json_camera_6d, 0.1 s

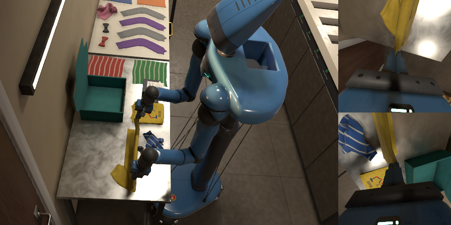R -180 21 1834, -40 57 72, -92 -23 -32, 4. L -179 327 1599, -40 57 72, 92 24 32, 4. Base. Camera 1653, 13 -60 -79
{"right": {"position": [-0.180, 0.021, 1.834], "rotation": [0.012, 0.791, -0.612, -0.918, -0.234, -0.320], "gripper": 0.004}, "left": {"position": [-0.179, 0.327, 1.599], "rotation": [-0.013, -0.788, 0.615, 0.917, 0.236, 0.322], "gripper": 0.004}, "base": [0.000, 0.000, 0.000]}

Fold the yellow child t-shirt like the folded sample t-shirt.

{"right": {"position": [-0.182, 0.022, 1.836], "rotation": [0.011, 0.791, -0.611, -0.922, -0.229, -0.314], "gripper": 0.001}, "left": {"position": [-0.181, 0.329, 1.601], "rotation": [-0.013, -0.789, 0.614, 0.920, 0.231, 0.316], "gripper": 0.000}, "base": [0.000, 0.000, 0.000]}
